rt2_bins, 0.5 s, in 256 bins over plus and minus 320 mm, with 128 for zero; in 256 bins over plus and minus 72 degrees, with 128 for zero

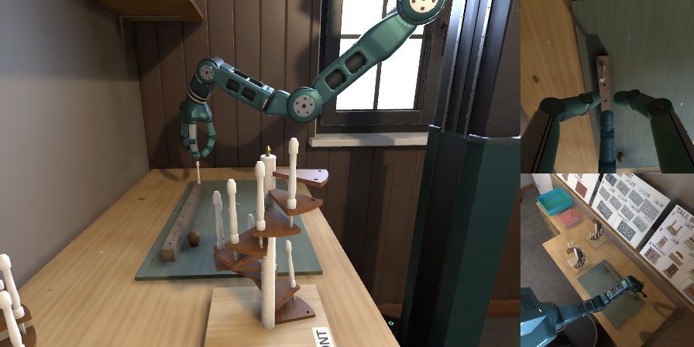R 632 -111 142, -1 3 -100, -84 54 2, 20, tips 0 -18 153, 16 9 153, -15 9 152. Base. Camera 473 779 337, -3 -96 -28, -100 3 -1

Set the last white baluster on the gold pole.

0 130 119 124 127 128 126 221 128 128 128 128 128 128 128 128 128 128 128 128
